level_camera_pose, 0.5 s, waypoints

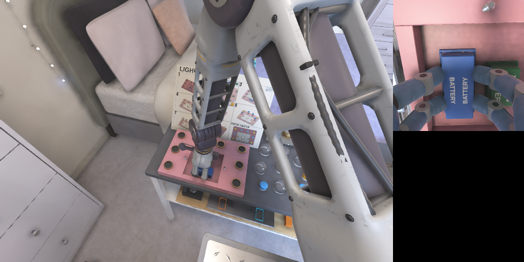R 24 642 342, 0 100 0, 28 0 96, 27, tips 19 -21 145, 18 22 146, -18 22 146, -18 -21 145. Base. Camera 672, 0 76 64, 100 0 0
R506661336500600500528500596027t500500500i500500500m500500500r500500500 B500500500

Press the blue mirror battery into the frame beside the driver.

R506665335500600500528500596012t500535480i500452468m500452468r500547470
